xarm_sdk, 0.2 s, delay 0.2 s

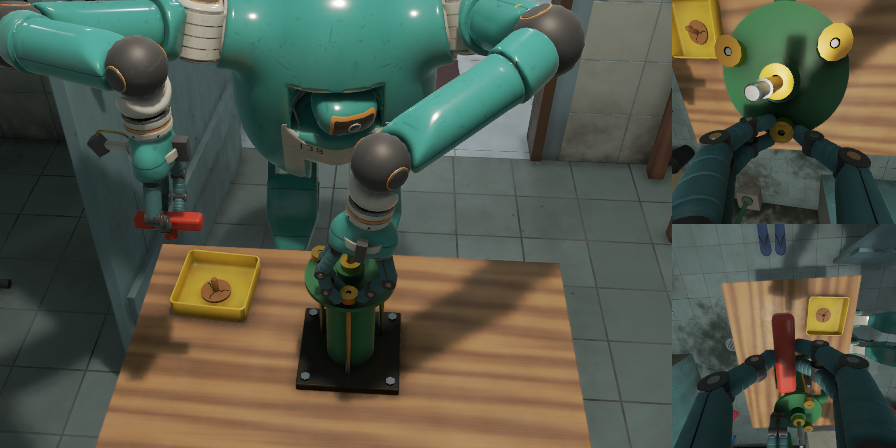R 505 -238 302, 0 1 -100, -99 10 0, 15, tips 0 -15 143, 12 17 145, -12 17 145. L 558 10 202, -3 -15 -99, 19 97 -15, 16, tips 0 17 144, 12 -17 146, -12 -17 146. Base. Camera 1347 -26 1049, -74 1 -67, 3 100 -1
right.set_servo_cartesian([504.5, -238.0, 302.1, 179.9, 0.4, -95.7])
right.set_gripper_position(103)
right.move_thumb(0.0, -15.2, 143.0)
right.move_index(11.5, 17.1, 145.5)
right.move_middle(-11.5, 17.2, 145.4)
left.set_servo_cartesian([557.6, 9.6, 201.9, -171.5, 0.2, 169.0])
left.set_gripper_position(111)
left.move_thumb(0.0, 16.9, 144.3)
left.move_index(11.5, -16.7, 145.6)
left.move_middle(-11.5, -16.6, 145.9)
base.move(0.0, 0.0, 0.0)

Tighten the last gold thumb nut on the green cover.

right.set_servo_cartesian([504.5, -238.1, 302.2, 179.9, 0.4, -95.7])
right.set_gripper_position(4)
right.move_thumb(0.0, 18.8, 122.0)
right.move_index(11.5, -15.7, 127.5)
right.move_middle(-11.5, -15.7, 127.5)
left.set_servo_cartesian([559.4, 7.8, 201.5, -171.2, 0.0, 113.1])
left.set_gripper_position(4)
left.move_thumb(0.0, -10.2, 130.3)
left.move_index(11.5, 5.1, 135.6)
left.move_middle(-11.5, 6.3, 135.5)
base.move(0.1, 0.1, 0.0)
